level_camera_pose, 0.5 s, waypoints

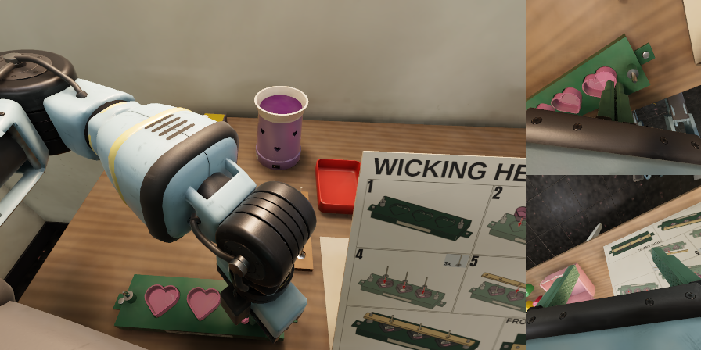R 437 142 -30, 0 100 0, -96 0 27, 110. L -14 414 102, -9 99 -7, 66 0 -75, 1. Base. Head 16 48. Camera 451, 0 74 67, 100 0 0
R609535242500600500404500527110 L496603276491599493566500425001 B500500500 E500500

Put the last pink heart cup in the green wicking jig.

L496604276491599493566500425014
